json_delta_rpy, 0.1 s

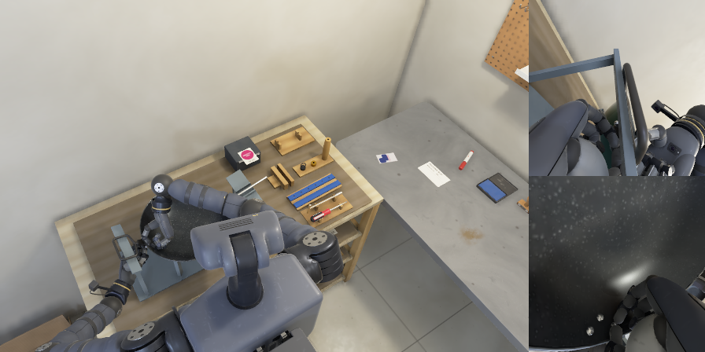R 508 116 182, -14 86 -49, -62 -46 -64, 0, tips 18 36 106, 19 55 108, 7 44 66, -10 42 59, -21 40 53. L 513 118 176, 2 -92 38, -96 8 25, 0, tips 18 -37 106, 19 -54 108, 7 -44 65, -10 -42 59, -22 -41 53. Base. Camera -295 183 1478, 52 -34 -78, -52 -85 2

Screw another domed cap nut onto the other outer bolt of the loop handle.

{"right": {"position": {"x": 0.3, "y": -0.7, "z": -0.3}, "rotation": {"roll": 0.9, "pitch": -8.5, "yaw": 4.5}, "thumb": {"thumb_x": 0.1, "thumb_y": -2.0, "thumb_z": 0.0}, "index": {"index_x": 0.0, "index_y": 2.0, "index_z": 0.0}, "middle": {"middle_x": 0.0, "middle_y": -0.5, "middle_z": -0.9}}}
